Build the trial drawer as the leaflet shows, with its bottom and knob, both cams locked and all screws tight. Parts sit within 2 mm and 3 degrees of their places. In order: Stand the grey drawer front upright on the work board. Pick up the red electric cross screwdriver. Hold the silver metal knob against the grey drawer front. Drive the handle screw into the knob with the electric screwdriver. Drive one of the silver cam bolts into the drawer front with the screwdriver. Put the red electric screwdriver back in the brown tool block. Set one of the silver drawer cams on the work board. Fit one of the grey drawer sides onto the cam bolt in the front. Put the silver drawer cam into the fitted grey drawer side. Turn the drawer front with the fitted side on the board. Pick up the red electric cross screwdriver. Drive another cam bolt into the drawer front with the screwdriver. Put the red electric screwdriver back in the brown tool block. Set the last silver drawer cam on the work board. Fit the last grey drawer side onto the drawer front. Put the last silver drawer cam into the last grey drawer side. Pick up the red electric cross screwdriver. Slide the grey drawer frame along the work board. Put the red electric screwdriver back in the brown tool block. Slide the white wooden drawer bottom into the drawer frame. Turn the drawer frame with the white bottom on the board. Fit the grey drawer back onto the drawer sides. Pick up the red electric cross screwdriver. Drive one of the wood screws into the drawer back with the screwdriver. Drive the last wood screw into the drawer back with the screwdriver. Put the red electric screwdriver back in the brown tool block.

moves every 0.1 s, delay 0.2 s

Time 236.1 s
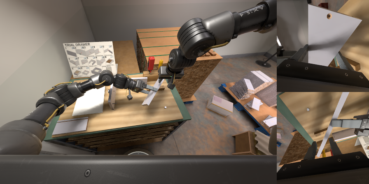C552 R539596349497595532400496502042e594504313 L527616341596528495475591533090e406598312 E500552

R471482527479512500500 L491481494480484480500
R472501526479512500500 L493484496484487484500
R480515519485508500500 L496491498491493490500
R491517510
R500511502 L501499500500499499500
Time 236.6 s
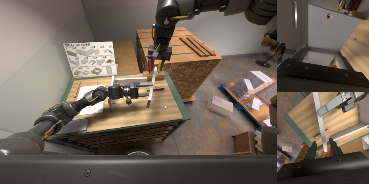C552 R527590361500600500402500520042e573505318 L523608338599501515499600500090e401615295 E500552

hold
hold
hold
hold
hold
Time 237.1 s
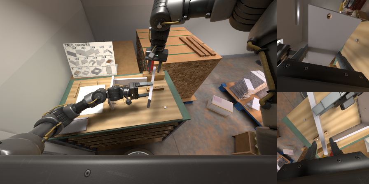C552 R526592361500600500402500520042e571507320 L523608339599501515499600500090e400615295 E500552

R501500500
R502500500 L502500499
hold
hold
hold
